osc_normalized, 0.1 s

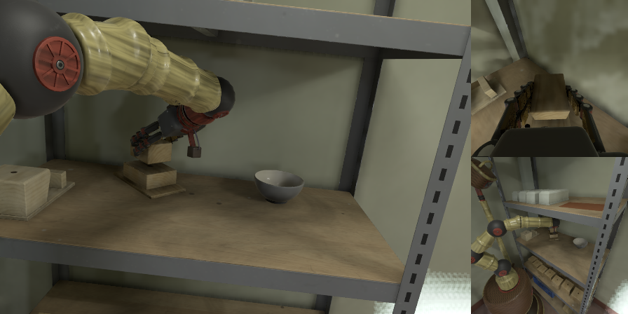R 466 425 109, -3 83 -56, 100 3 0, 69. Camera 21 -347 345, 67 69 -27, 73 -67 10

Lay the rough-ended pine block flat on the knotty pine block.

[0.001, 0.000, -0.037, 0.003, 0.006, 0.007, 0.10]
